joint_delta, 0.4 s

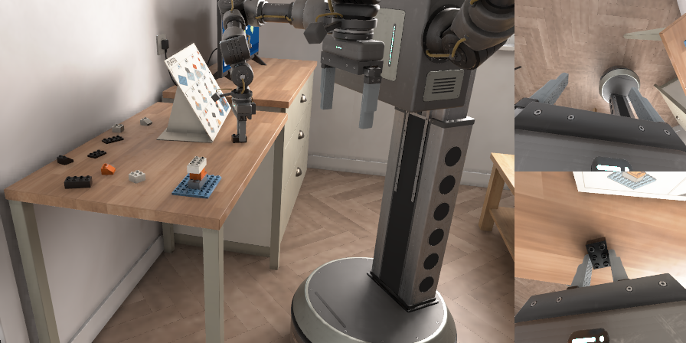R joints 94 55 -122 130 -66 -16 -8, 363 -349 19, 0 0 -100, -20 -98 0, 30. L joints -35 136 44 113 -73 32 149, 459 371 307, 0 0 -100, 0 -100 0, 110. Torso joints 667. Base. Camera 899 1000 516, -37 -84 -40, -92 40 2

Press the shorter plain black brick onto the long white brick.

R547509515536464540528470 B500500500
